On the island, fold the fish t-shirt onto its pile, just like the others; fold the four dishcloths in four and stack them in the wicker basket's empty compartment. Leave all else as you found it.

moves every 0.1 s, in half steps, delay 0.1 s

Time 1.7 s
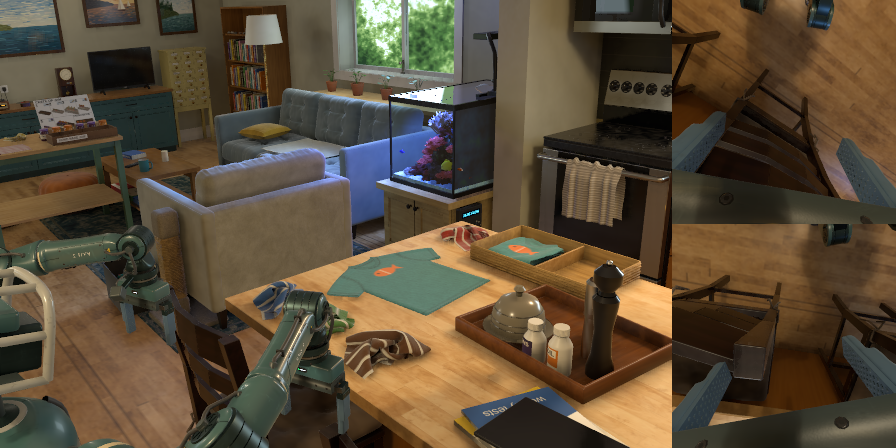C519 R481680500500600500414500552110e458638430 L390673572500600499414501551110e316632573

hold
R500496500 L500496500
R500488500e500488500 L500488500e500488500
R500478500e500476500 L500478500e500476500
R500468500e500466500 L500470500e500466500
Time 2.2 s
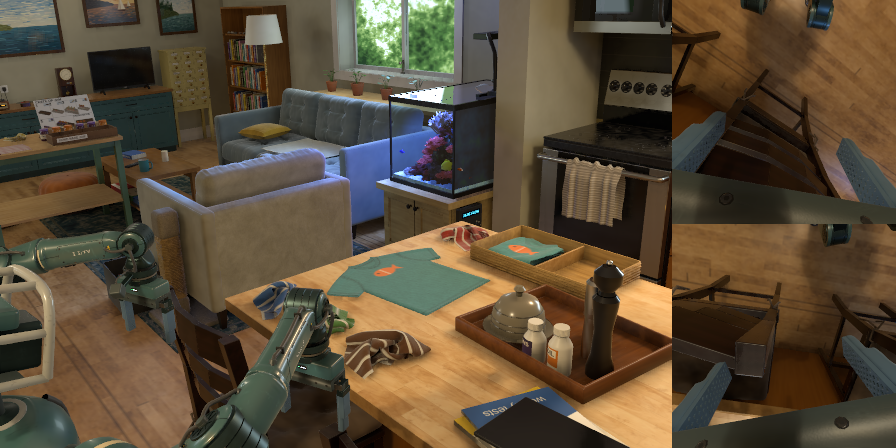C519 R481678500500600500414500552110e458636430 L390670572500600499414501551110e316629573

R500460500e500462500 L500460500e500462500
R500450500e498456502 L500450500e502458498
R500452500e498456502 L500452500e502458498
R500456500e500458500 L500456500e502460500
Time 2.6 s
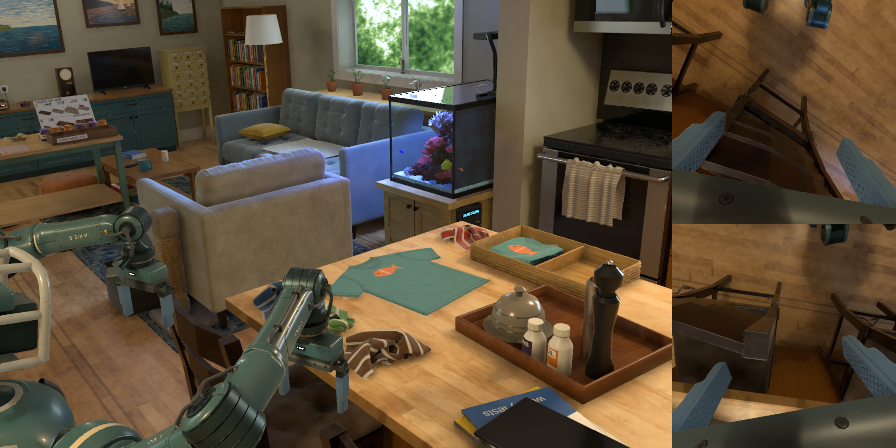C519 R481667500500600500414500552110e457626430 L389660572501600499414501551110e316620572

R500460500e500460500 L500458500e500460500
R500464500e500462500 L500462500e500460500
R500462500e500462500 L500462500e500462500
R500462500e500462500 L500464500e500462500
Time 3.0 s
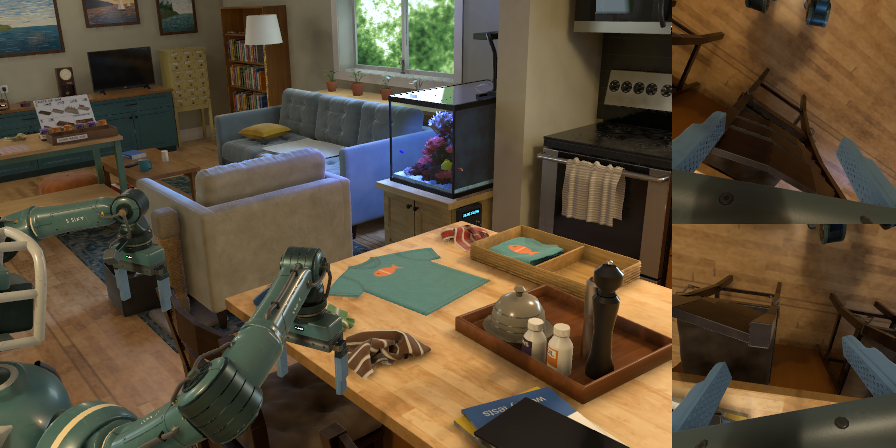C519 R481659500500600500414500552110e457617430 L390651572501600499414501551110e316611572

R500462500e500462500 L500462500e500462500
R500462500e500462500 L500462500e500462500
R500464500e500462500 L500464500e500462500
R500462500e500462500 L500464500e500462500
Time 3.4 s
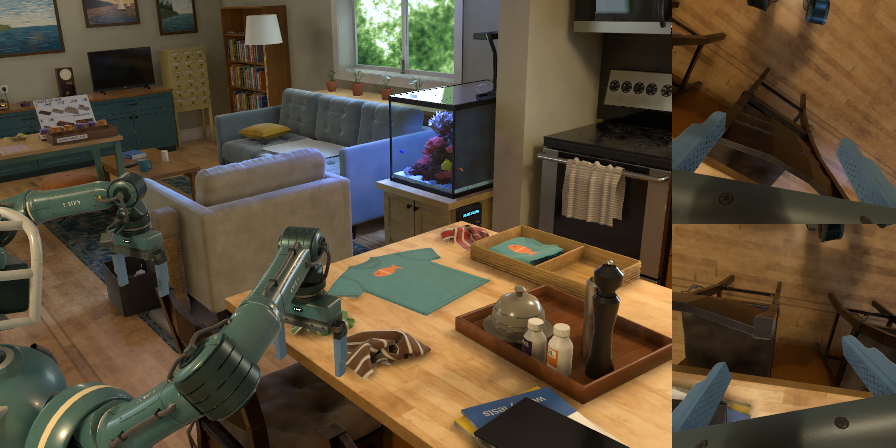C519 R481650500500600500414500552110e457609430 L390642572500600499414501551110e316603572

R500464500e502462500 L500464500e500462502
R500462500e502460500 L500460500e500460502
R500460500e500458500 L500458500e500458500
R500458500e500460500 L500460500e500458500
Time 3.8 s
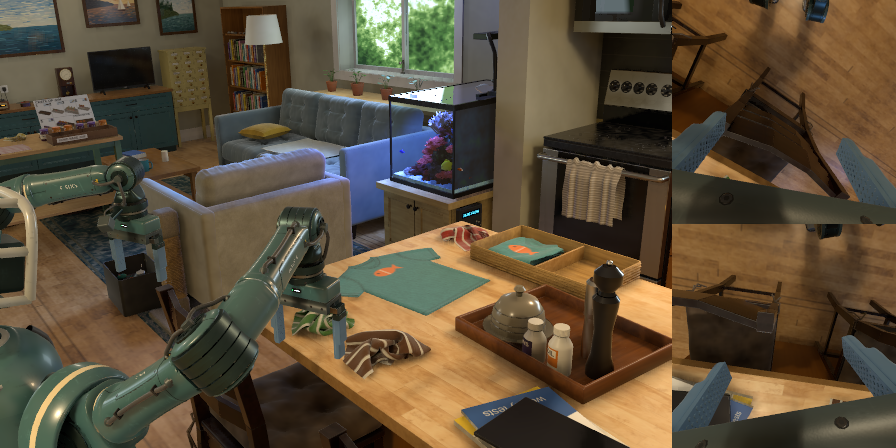C519 R481641500500600500414500552110e457600430 L390633572500600499414501551110e316594572

R500458500e500460500 L500460500e500460500
R500460500e500460500 L500460500e500460500
R500466500e500462500 L500464500e500460500
R500474500e504466497 L500472500e498464502
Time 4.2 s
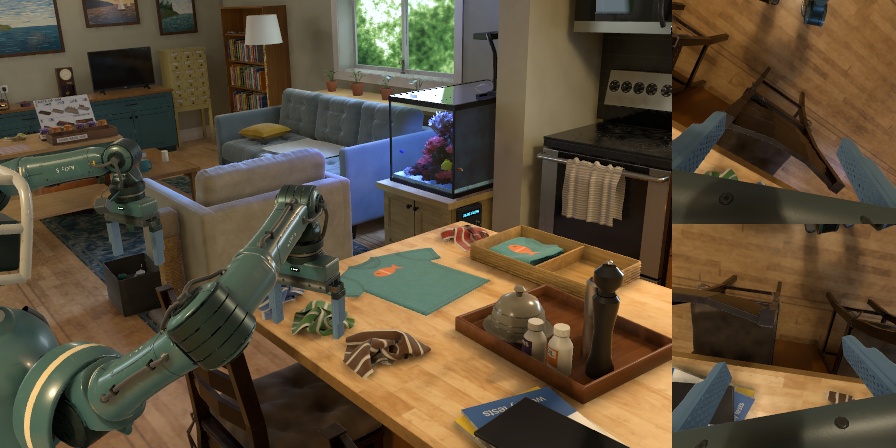C519 R481633500500600500414500552110e458591430 L390625572500600499414501551110e316585572

R500482500e504476497 L500482500e499476504
Le498490502
hold
hold
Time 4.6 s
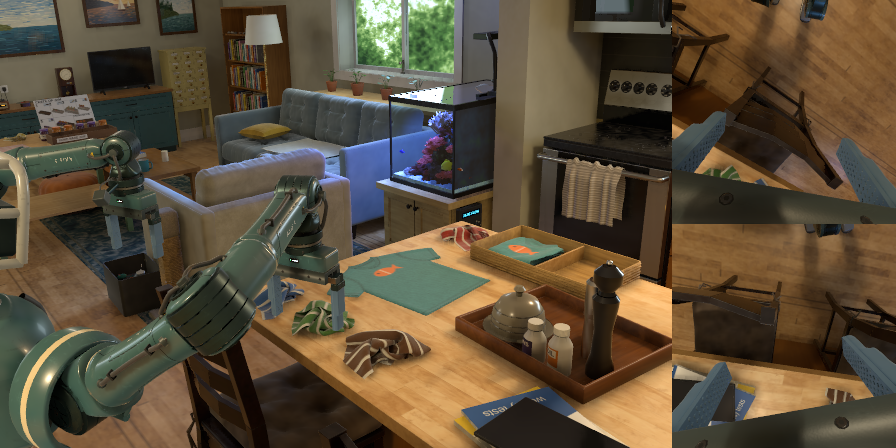C519 R481631500500600500414500552110e458588430 L390623572500600499414501551110e316581573

hold
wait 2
B500501500
B501503500
B501505500
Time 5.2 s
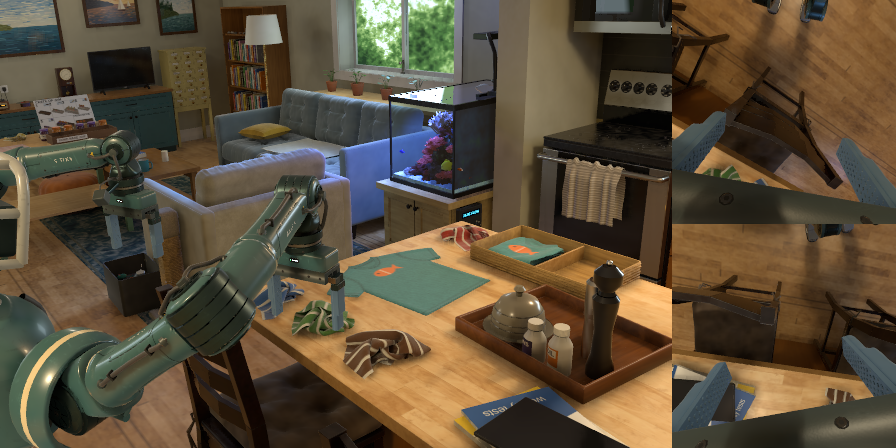C519 R481631501500600500414500552110e458588430 L389623572500600499414501551110e316581573

B501506500
B502508500
B503510500
B503511500
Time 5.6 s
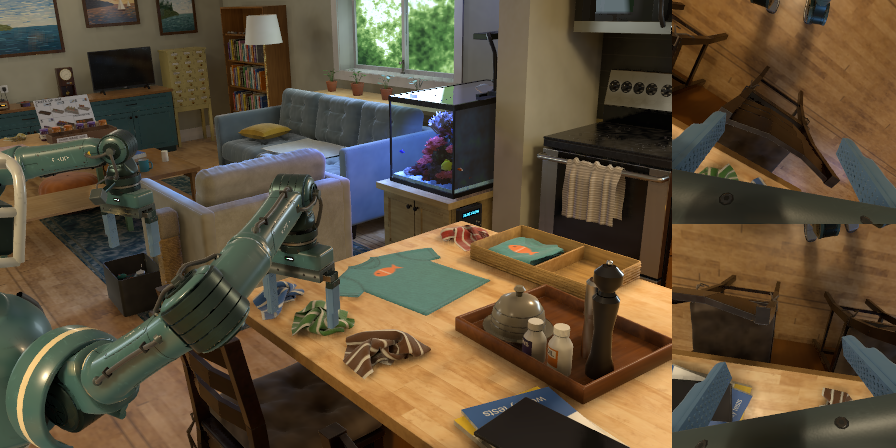C519 R479631503500600500414500552110e455588433 L387623575500600499414501551110e313581576

B503513500
B503515500
B504516500
B505518500
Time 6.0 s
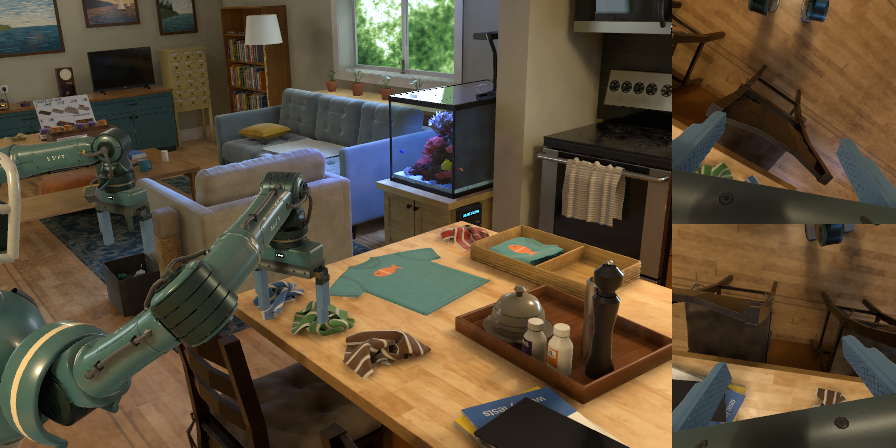C519 R474630508500600500414500552110e450588437 L382623579500600499414501551110e309581580

B505519500
B505521500
B505522500
B506524500
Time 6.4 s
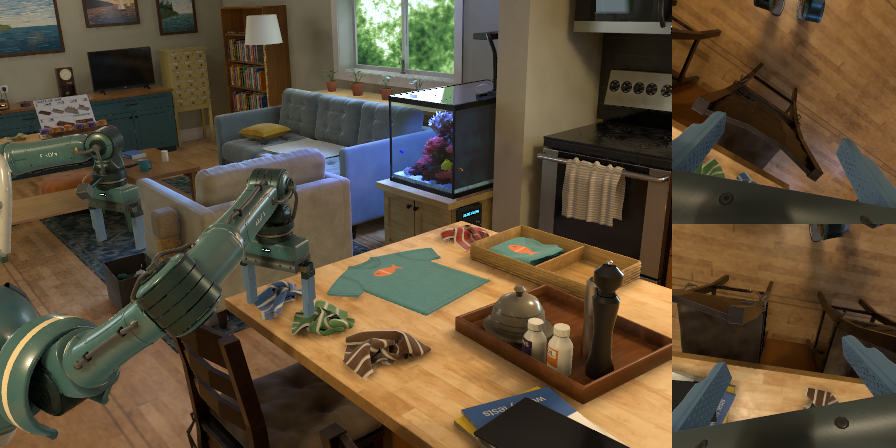C519 R467630514500600500414500552110e444588444 L375623586500600499414501551110e302581587

B506526500
B506527500
B507528500
B507529500
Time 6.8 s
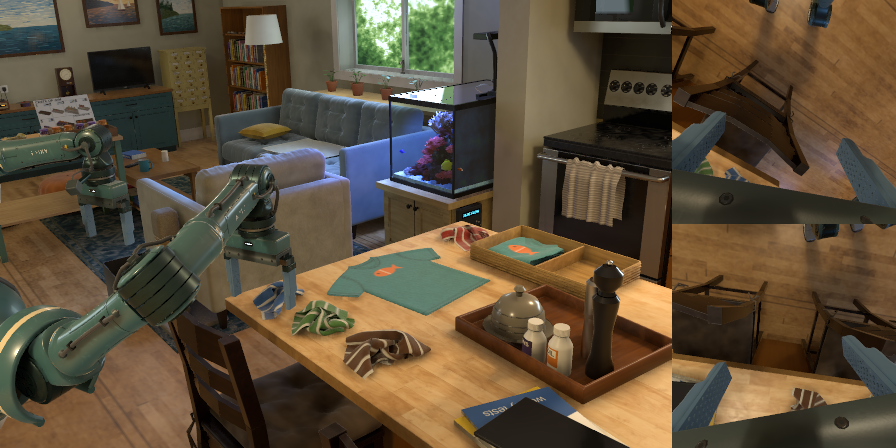C519 R458630523500600500414500552110e435588453 L366623595501600499414501551110e293581595

B507530500
B508531500
B508532500
B508534500
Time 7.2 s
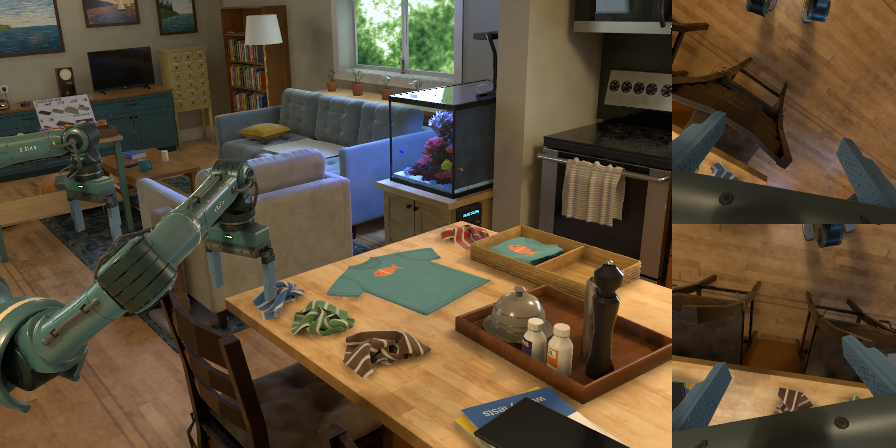C519 R448630533500600500414500552110e425588463 L356623605500600499414501551110e283581605

B508535501
B509535501
B509536500
B509537500
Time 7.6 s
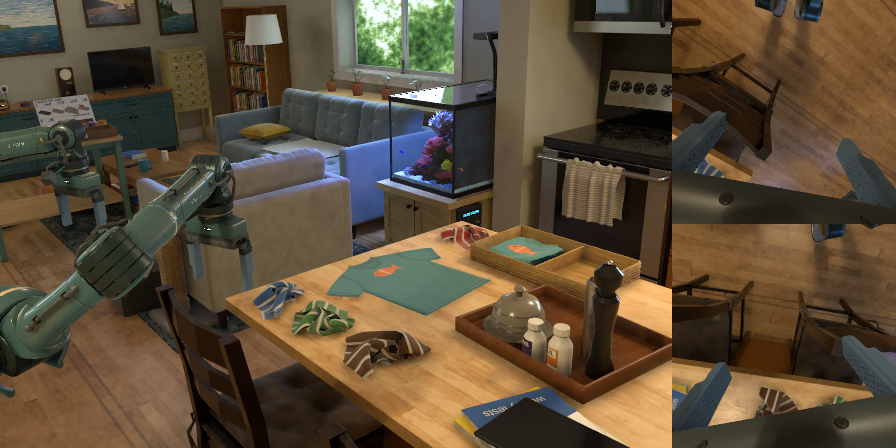C519 R437630544500600500414500552110e413588474 L345623616500600499414501550110e271581617

B509537500
B509538500
B509539500
B510539500
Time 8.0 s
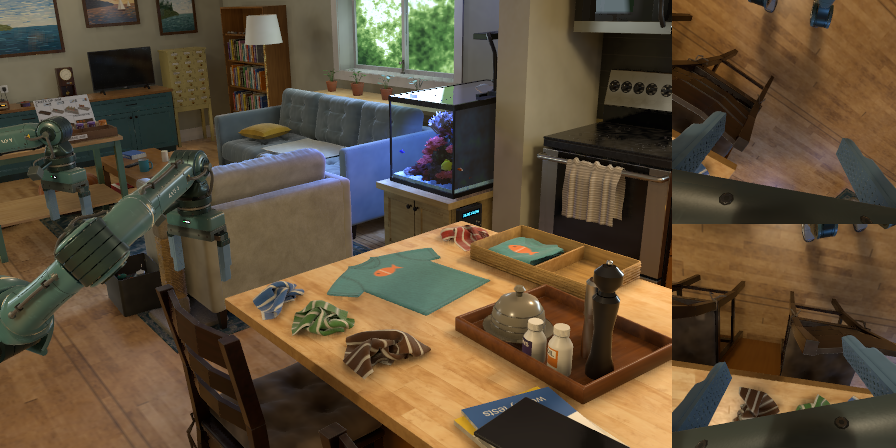C519 R424630557500600500414500552110e401588486 L332623628500600499414501550110e259581629

B510539500
B510539500
B509540500
B509540500
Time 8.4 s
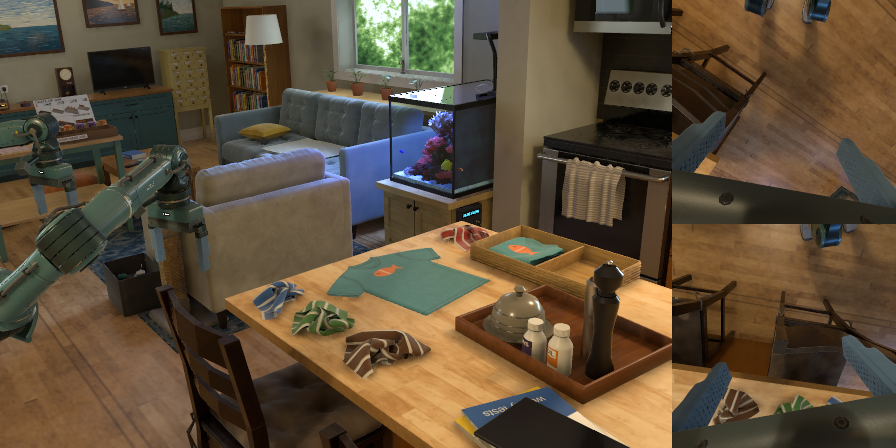C519 R411630569500600500414500552110e388588499 L319623641500600499414501550110e246581641

B510540500
B510540500
B510541500
B510540500
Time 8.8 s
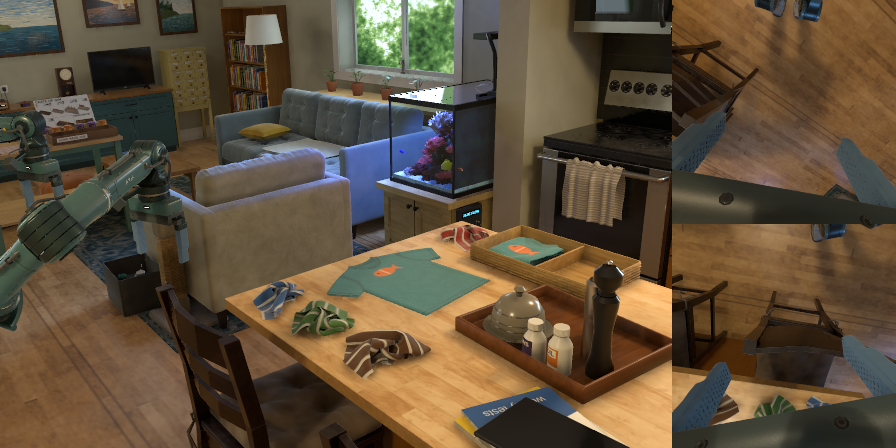C519 R398631582500600500414500552110e374588512 L306623654500600499414501550110e232581654

B510539500
B509539500
B509539500
B509539500
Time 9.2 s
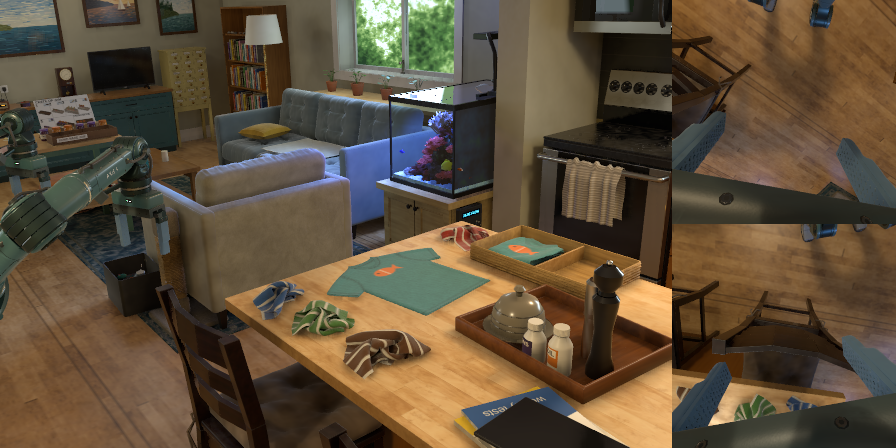C519 R385631595500600500414500552110e361588524 L293623666500600499414501550110e219581667

B509538501
B509537501
B509536500
B509536500
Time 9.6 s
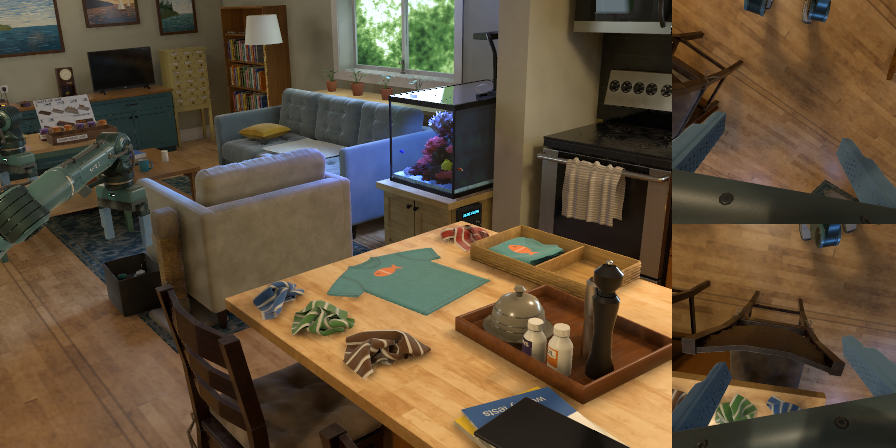C519 R372630607500600500414500551110e349588537 L280623678500600499414501550110e207581679

B509535500
B508534500
B508533500
B508532500
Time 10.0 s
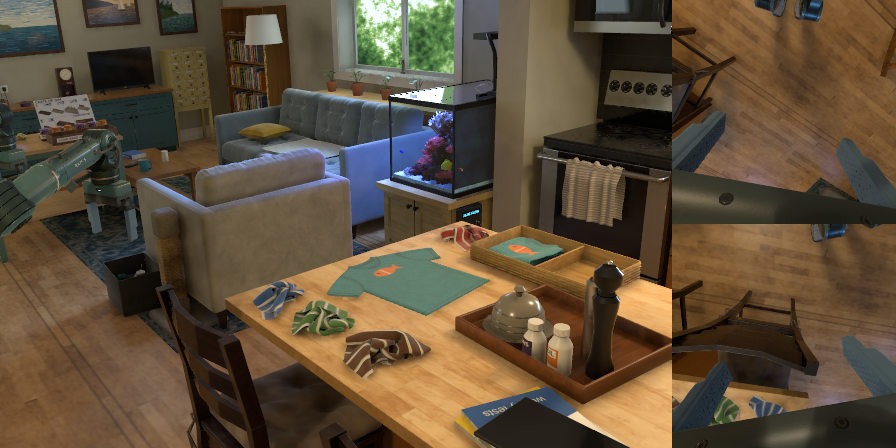C519 R361630618500600500414500551110e338588548 L269623689501600499414501550110e196581690

B508531500
B507530500
B507529500
B507528500
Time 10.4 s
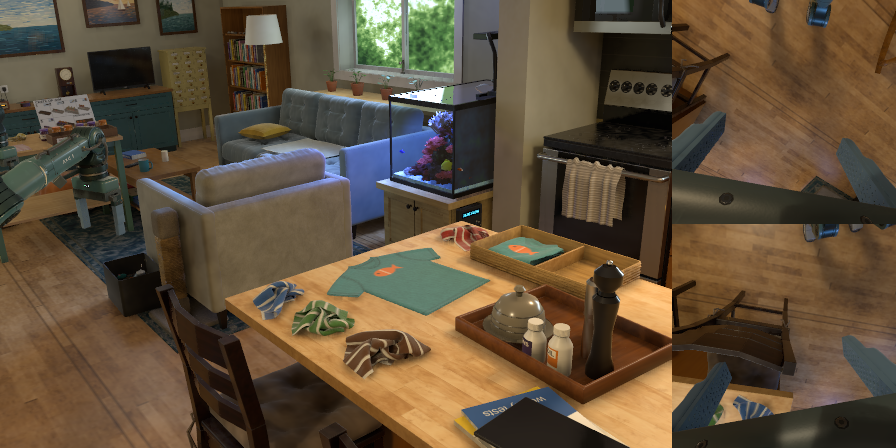C519 R351630628500600500414500551110e328588557 L259623699500600499414501550110e186581700

B506526500
B506524500
B506523500
B505522500
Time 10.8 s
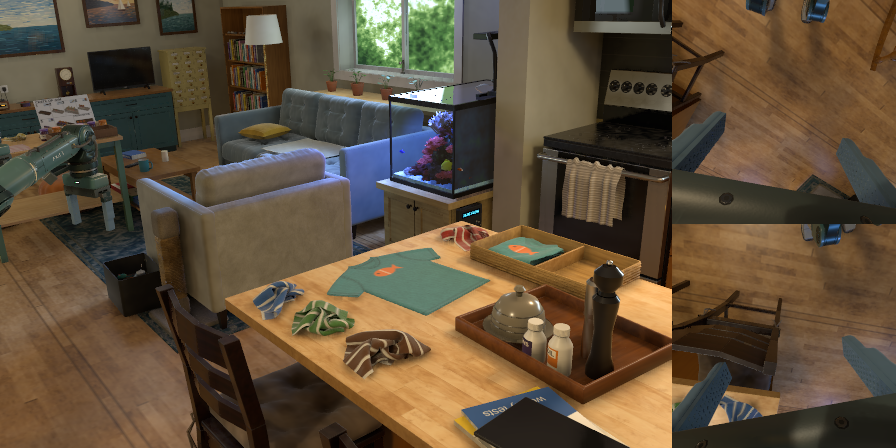C519 R343630636500600500414500551110e320588565 L251623707501600499414501550110e178581708

B505521500
B505519500
B504517500
B503515500
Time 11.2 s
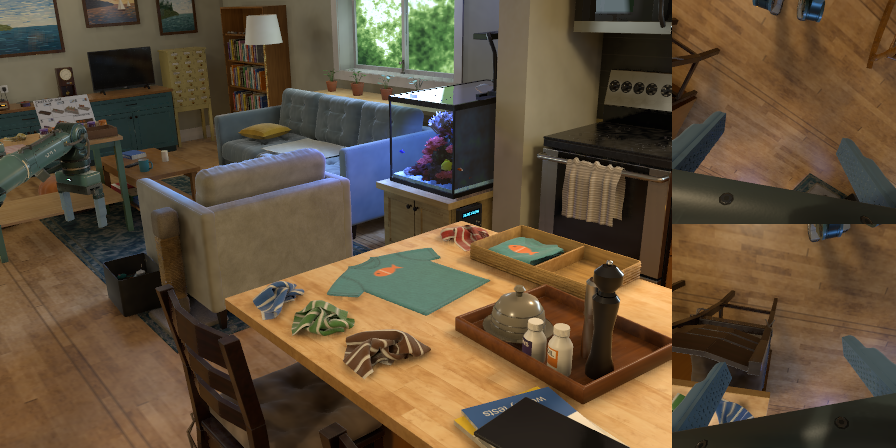C519 R337630642500600500414500551110e314588571 L245623713501600499414501550110e171581714

B503514500
B503512500
B503511500
B502509500
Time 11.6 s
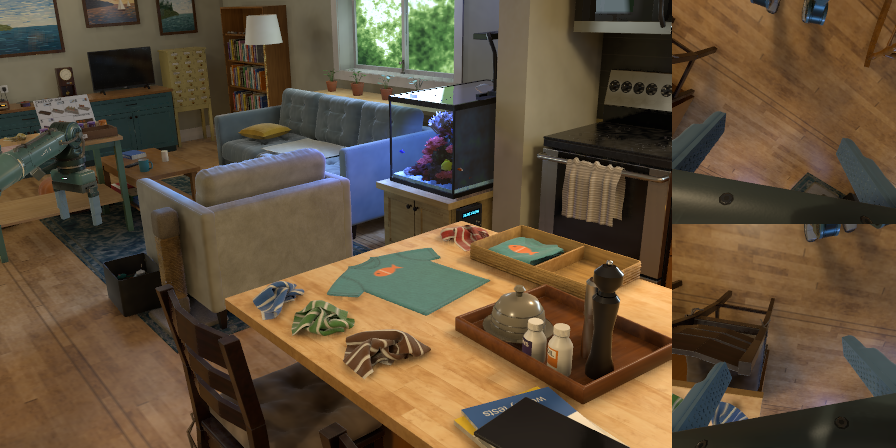C519 R333630646500600500414500551110e309588575 L240623717501600499414501550110e167581718

B502507500
B502506500
hold
B500502500
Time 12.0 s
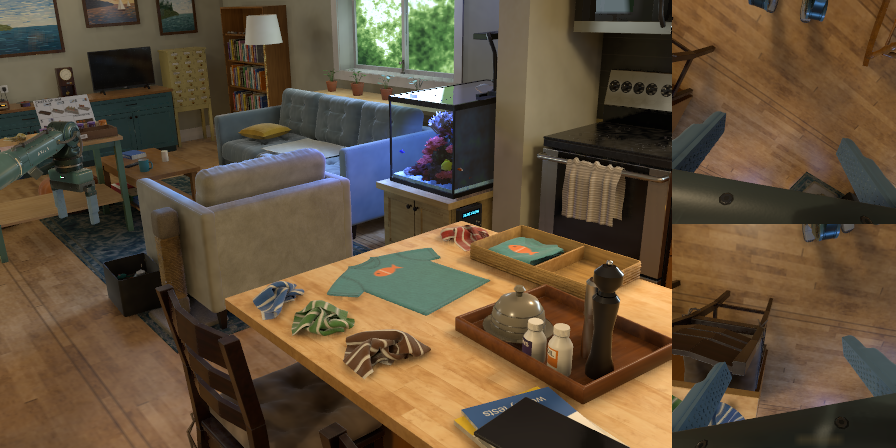C519 R331630648500600500414500551110e307588577 L239623719501600499414501550110e165581720

B501501500
B505500500
B512500500
B520500500
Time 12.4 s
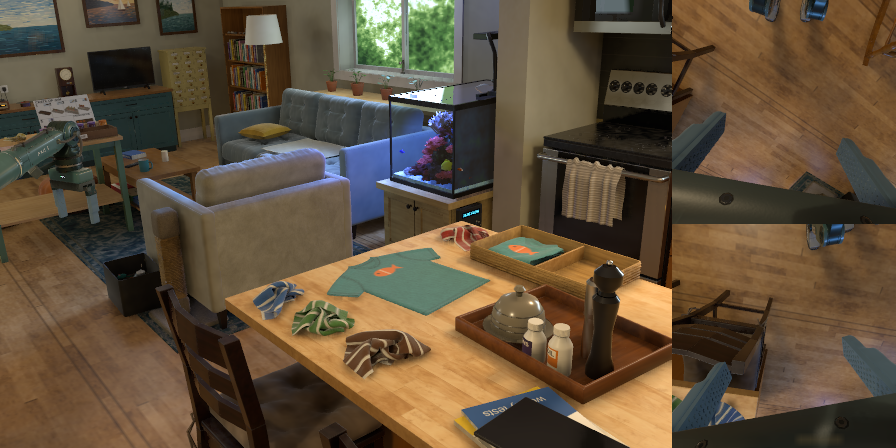C519 R332630649500600500414500551110e309588579 L239622721501600500414501550110e166581722

B526500500
B532500500
B538500500
B544500500
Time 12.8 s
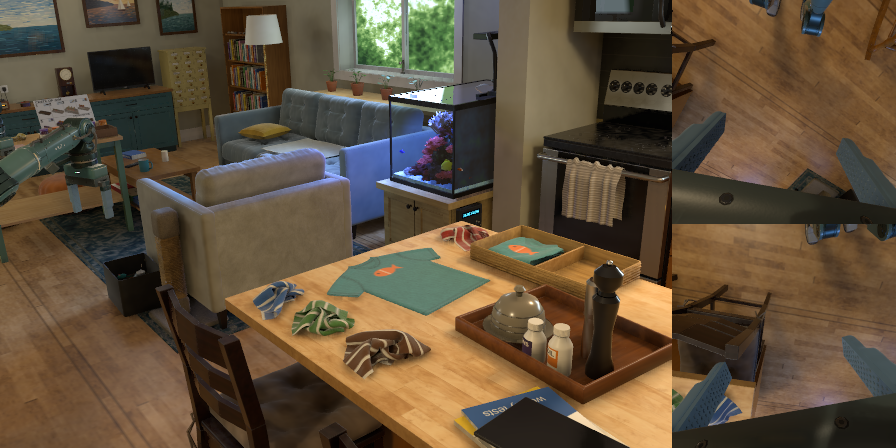C519 R339630661500600500414500551110e316588591 L246622733501600500414501550110e173581734

B548500500
B553500500
B557500500
B562500499
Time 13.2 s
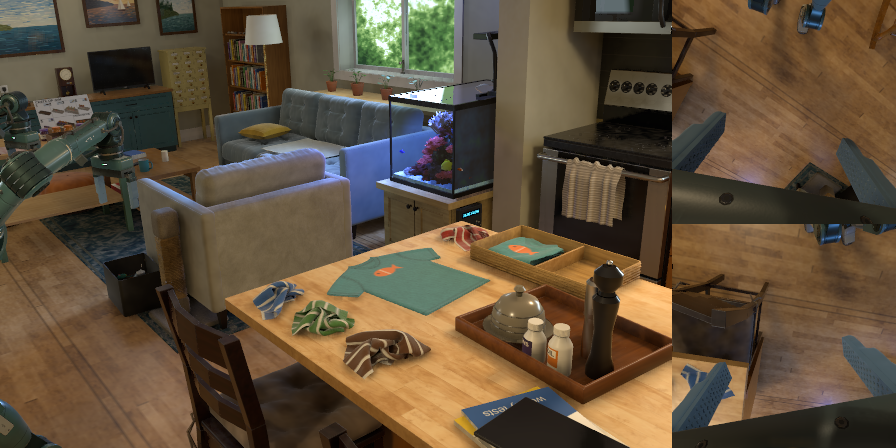C519 R351630682500600500414500551110e327588611 L258622753501600500414501550110e185581754

B565500499
B567500500
B569500500
B570500500
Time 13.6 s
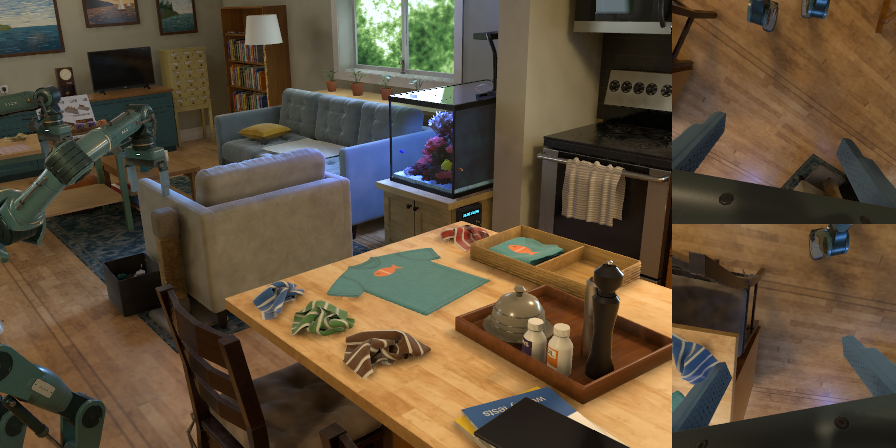C519 R366630707500600500414500552110e343588637 L274622779501600499414501550110e201581779

B570500500
B570500500
B571500499
B570500499
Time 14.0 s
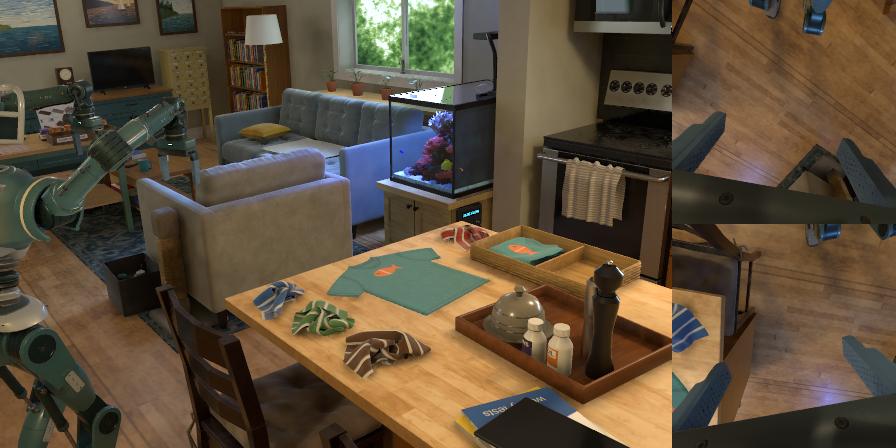C519 R382630734500600500414500552110e359588664 L290622806501600499414501550110e217581807

B567500500
B564500500
B561500500
B558500500
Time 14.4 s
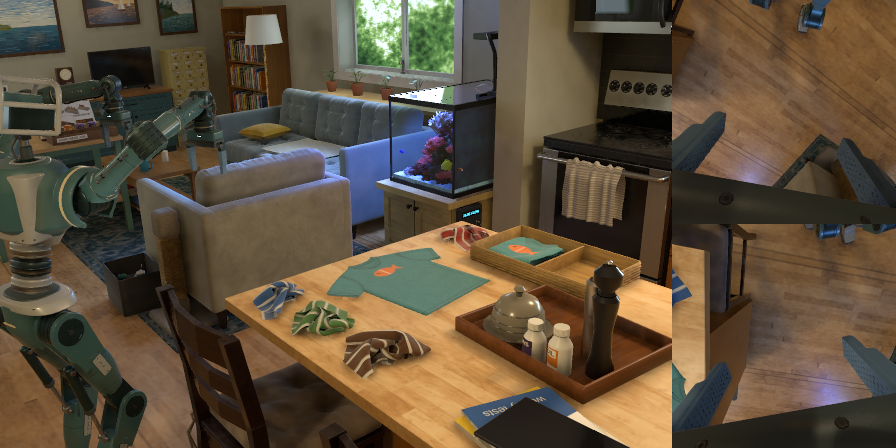C519 R397630759500600500414500552110e373588689 L305623831500600499414501551110e231581831

B554500500
B548500500
B543500500
B538500499
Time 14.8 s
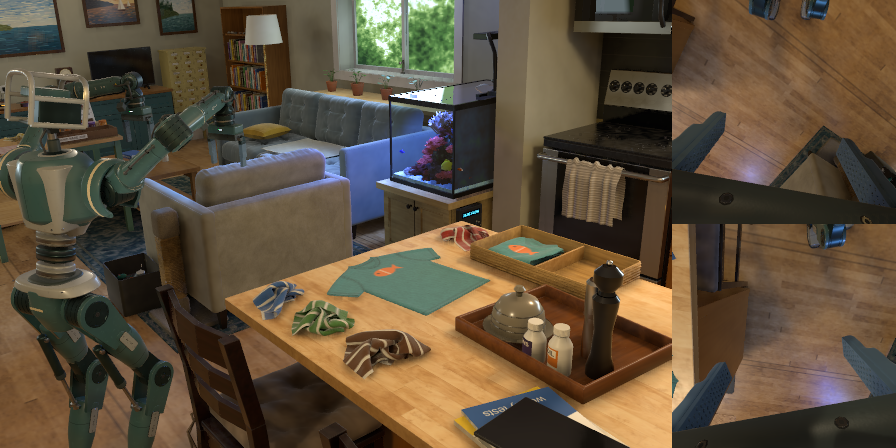C519 R408630778500600500414500552110e385588708 L316623850500600499414501551110e243581850

B532500499
B526500500
B519500500
B512500500
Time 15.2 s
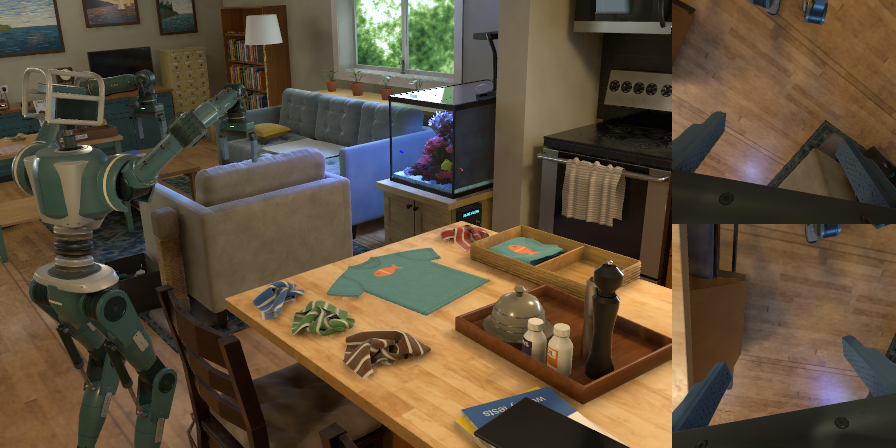C519 R414631788500600499414500552110e391588718 L323623860500600499414501551110e249581861

B506500500
hold
hold
hold
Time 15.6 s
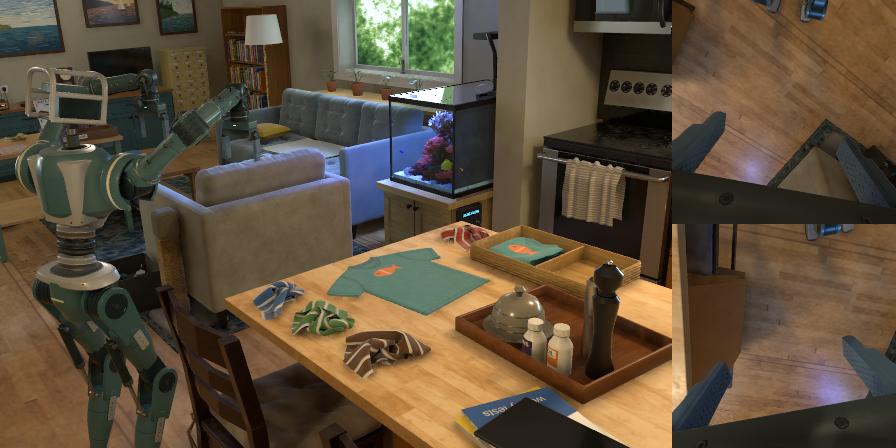C519 R415630789500600500414500552110e391588719 L323623861500600499414501551110e250581862

hold
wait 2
B502501496
B506503491
B511505486
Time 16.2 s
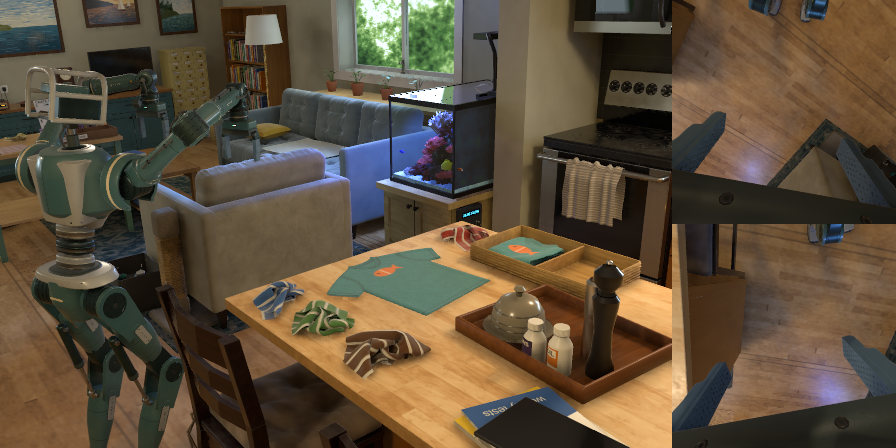C519 R415630789500600500415500553110e391588719 L324622861501600500414501551110e251581864

B515507480
B518509474
B522510469
B525511465
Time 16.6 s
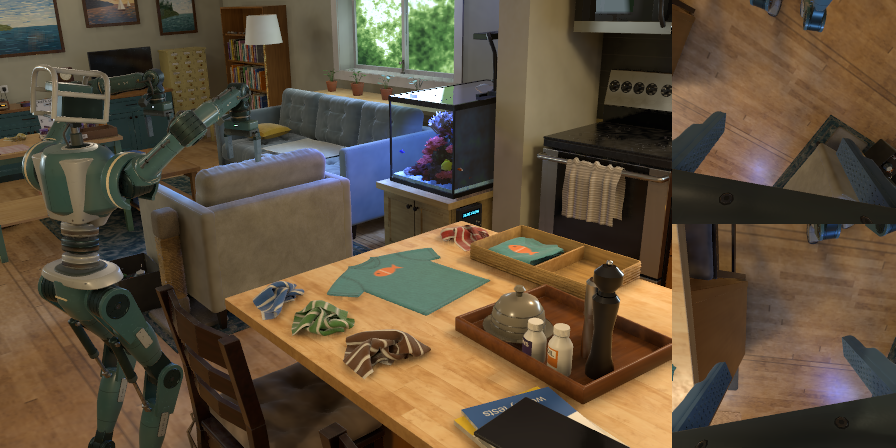C519 R417630787500600500419500558110e388588719 L331623866500600499418501557110e260581874

B529513460
B533515455
B536516451
B538517446
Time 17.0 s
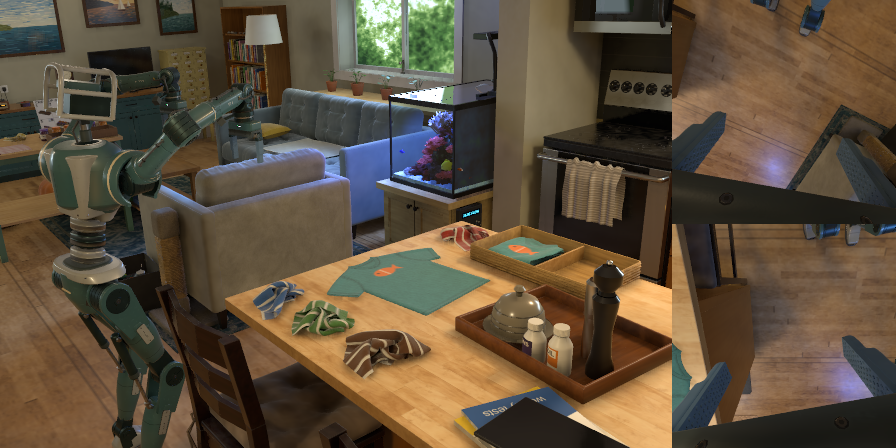C519 R421630784500600500427500568110e383588720 L346623873500600499426501567110e277581891

B542518441
B545519437
B548520434
B550521431
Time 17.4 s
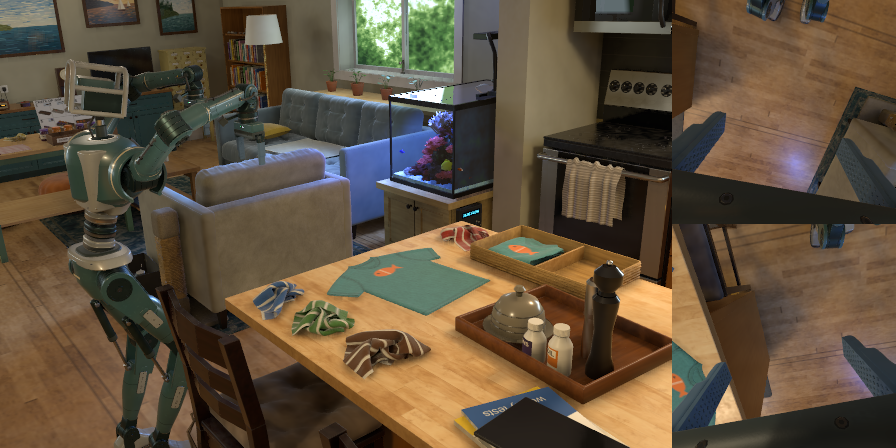C519 R425630778500600500441500581110e376588723 L368623880500600499440501580110e304581911

B552522428
B554522425
B556523423
B558523421
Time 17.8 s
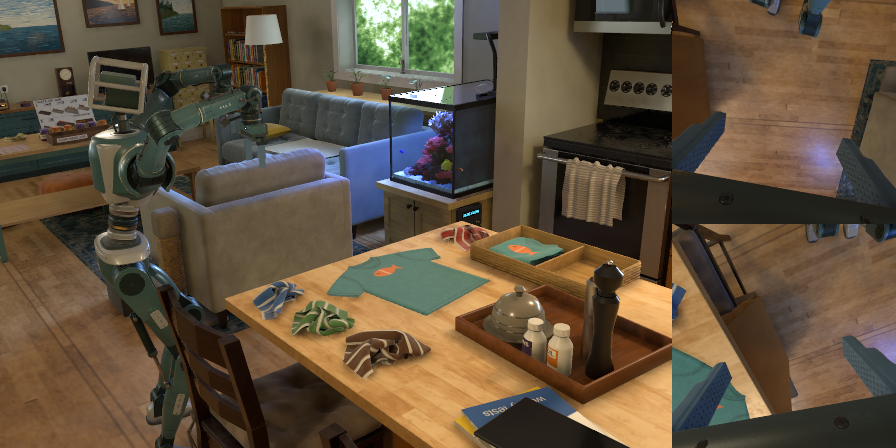C519 R429630770500600500460500592110e368588727 L396622882500600499459501591110e342581927

B559524419
B560524417
B560524417
B561525416
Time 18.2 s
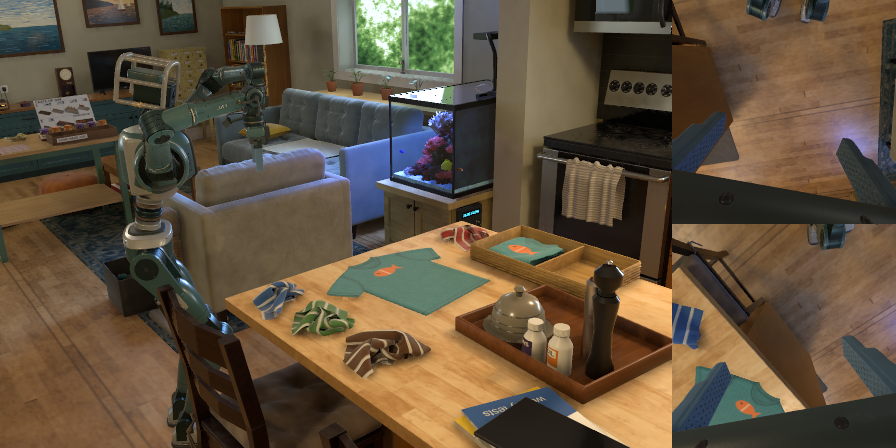C519 R431630761500600500485500599110e361588734 L427623877500600499483501599110e386581934

B562525416
B561525416
B561524416
B560524417
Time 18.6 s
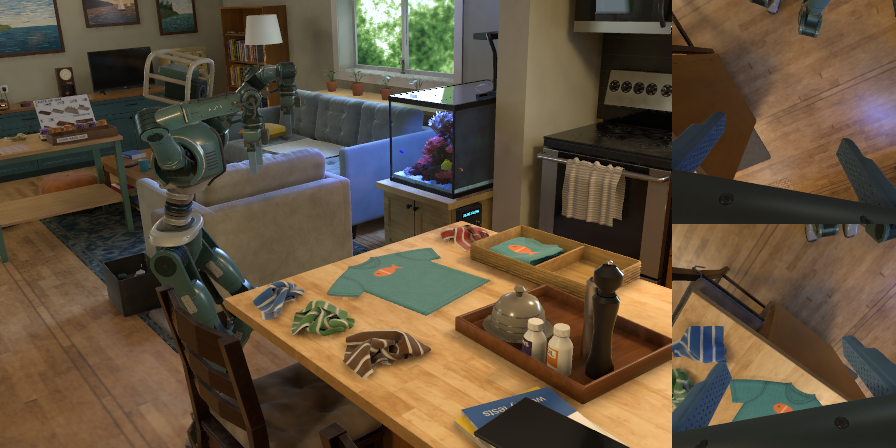C519 R431630751500600500511500599110e356588743 L457623864500600499509501600110e432581929

B559524418
B558524420
B557523422
B556523423
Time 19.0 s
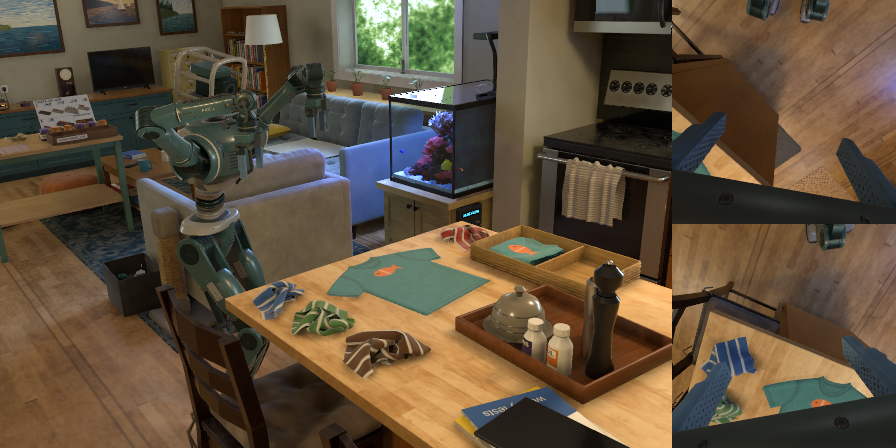C519 R427630741500600500535500594110e354588752 L481623844499600499534501594110e473581914

B554522426
B551521429
B549521432
B546520436
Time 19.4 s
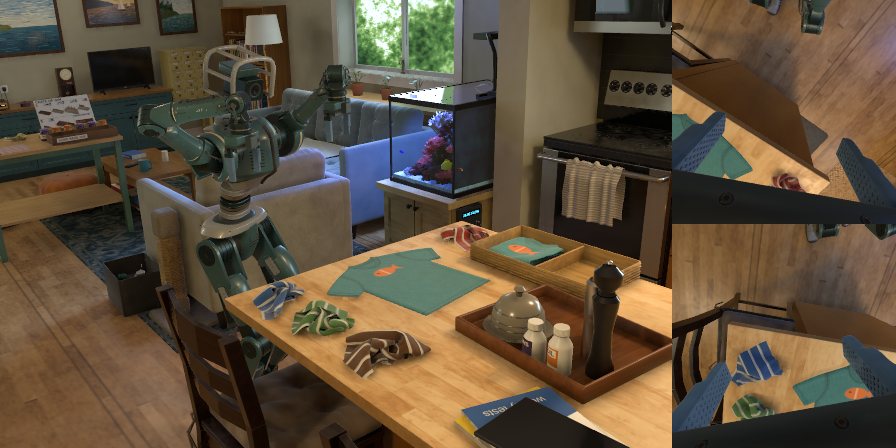C519 R423630733500600500555500583110e353588761 L499623822499600500554501584110e506581892

B544519439
B541518443
B538516448
B534515452
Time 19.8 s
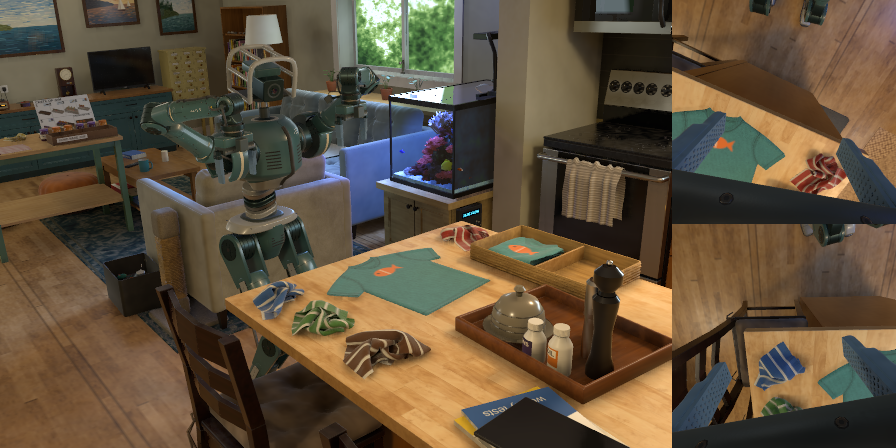C519 R418630728500600500570500572110e355588767 L509623801499600500569501573110e528581870

B531514456
B528513461
B524511467
B520509472
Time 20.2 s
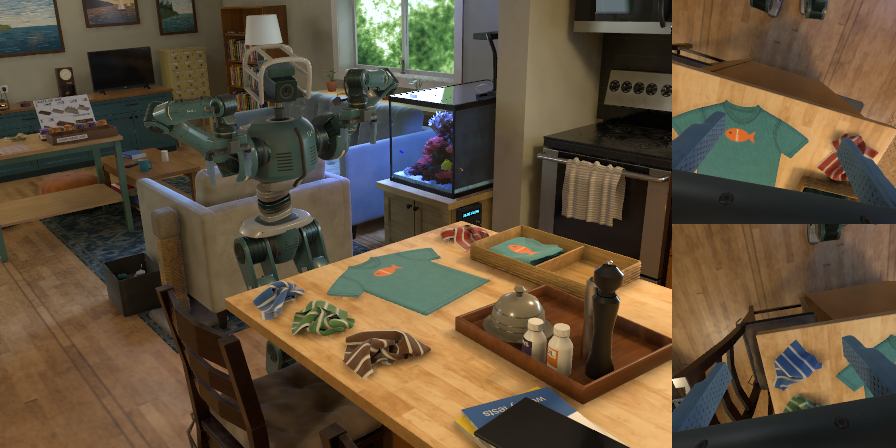C519 R414630725500600500579500562110e356588772 L513623785499600500578501563110e541581852

B516508477
B513506482
B509504487
B505502493
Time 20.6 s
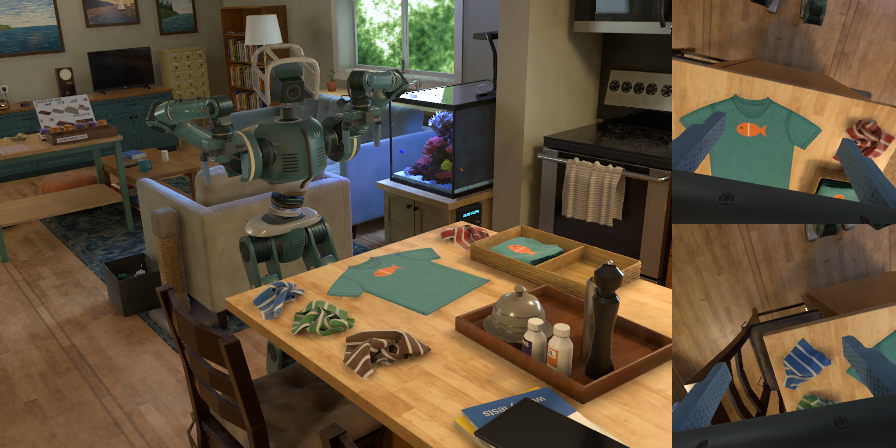C519 R412630723500600500583500556110e357588774 L515623777499600500582501558110e546581843

hold
hold
hold
hold
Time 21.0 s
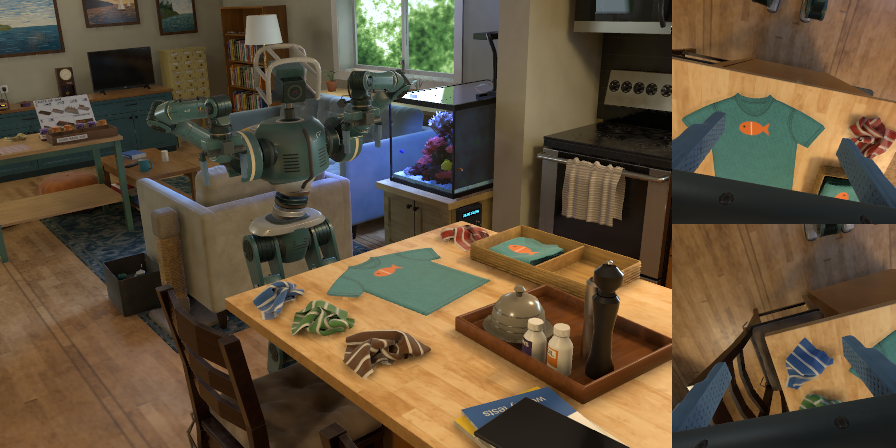C519 R411630723500600500583500556110e357588774 L515623776499600500582501557110e546581843

L536504499498500498500
L573506500495500497500
L589508499495498497500
L587508499497498496500
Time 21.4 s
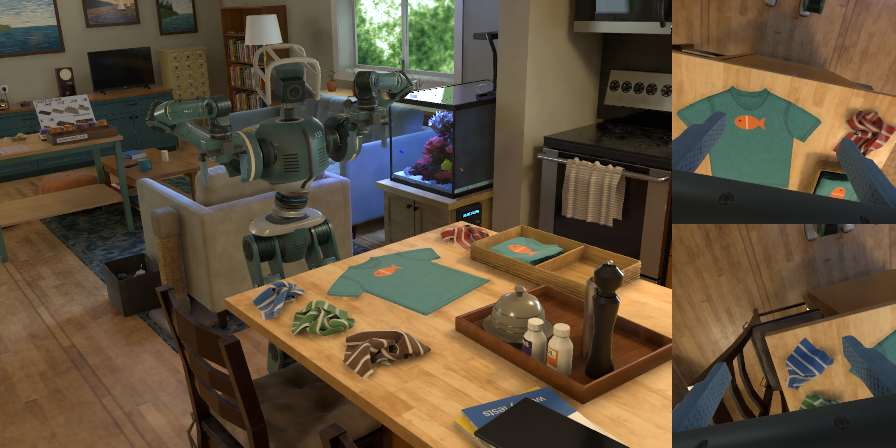C519 R411630723500600500583500556110e357588774 L525623776501600498582501557110e552584846

L585508498497500496500e525514522
L585506498495500497500e523512522
L586506499495500497500e522514520
L586508499495500497500
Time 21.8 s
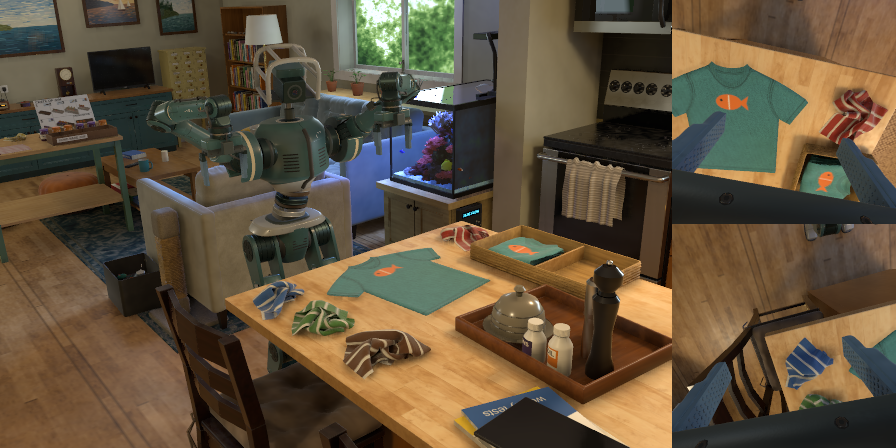C519 R411630723500600500583500556110e357588774 L544625776503600495582501557110e557588851

L583508498495498495500
L586508499
L586506499497500496500
L586508499495500495500
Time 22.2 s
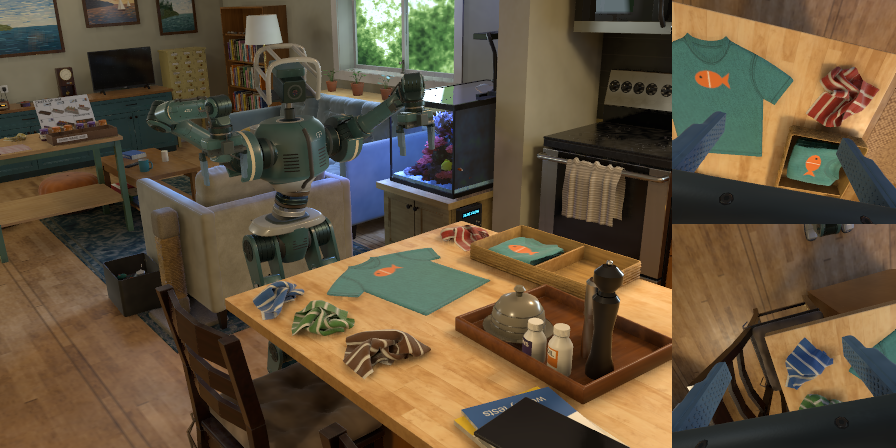C519 R411630723500600500583500556110e357588774 L564627776505600492581500558110e562592853

L585508498495498495500
L585508498495498497500
L586508499495500497500
L586508499495500497500
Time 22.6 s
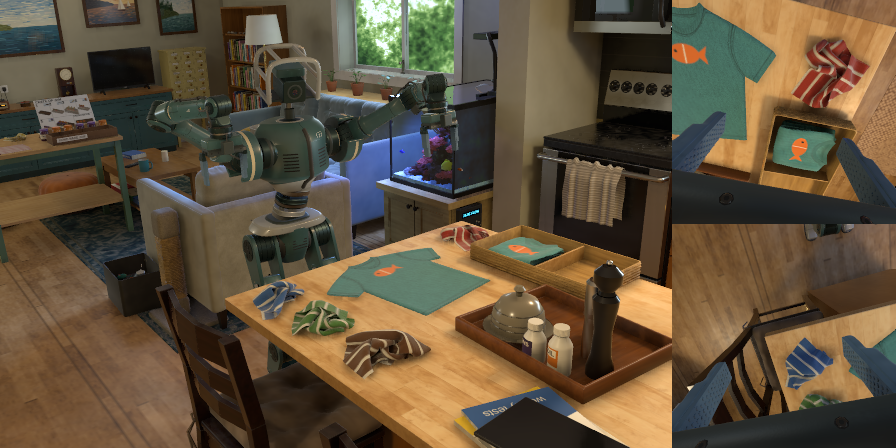C519 R411630723500600500583500556110e357588774 L583629776508599488581500558110e564596852

L583508498495498497500
L581508498497498494500
L567506499497500496500
L551504498497500496500
